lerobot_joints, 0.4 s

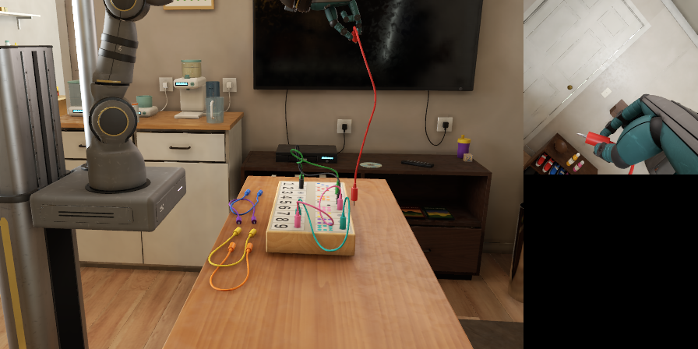R joints -23 4 -14 86 -22 25 26, 602 75 487, 51 0 -86, 86 -2 51, 2, tips 13 28 104, 16 48 106, 5 38 52. Torso joints 577. Base. Camera 516 -1069 465, -10 96 -26, 99 11 0
{"j1.pos": -23.3, "j2.pos": 3.8, "j3.pos": -14.0, "j4.pos": 85.8, "j5.pos": -21.7, "j6.pos": 24.8, "j7.pos": 25.6, "grip.pos": 3, "thumb_x.pos": 12.9, "thumb_y.pos": 28.1, "thumb_z.pos": 104.1, "index_x.pos": 15.7, "index_y.pos": 47.9, "index_z.pos": 105.5, "middle_x.pos": 5.4, "middle_y.pos": 37.8, "middle_z.pos": 52.4, "t1.pos": 577.0, "forward.pos": 0.0, "left.pos": 0.0, "turn_left.pos": 0.0}

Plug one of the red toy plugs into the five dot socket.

{"j1.pos": -26.2, "j2.pos": -4.6, "j3.pos": -11.1, "j4.pos": 93.5, "j5.pos": -24.5, "j6.pos": 24.8, "j7.pos": 25.7, "grip.pos": 1, "thumb_x.pos": 15.0, "thumb_y.pos": 43.4, "thumb_z.pos": 99.0, "index_x.pos": 16.4, "index_y.pos": 33.1, "index_z.pos": 99.5, "middle_x.pos": 5.4, "middle_y.pos": 37.8, "middle_z.pos": 52.4, "t1.pos": 577.0, "forward.pos": 0.0, "left.pos": -0.1, "turn_left.pos": 0.0}
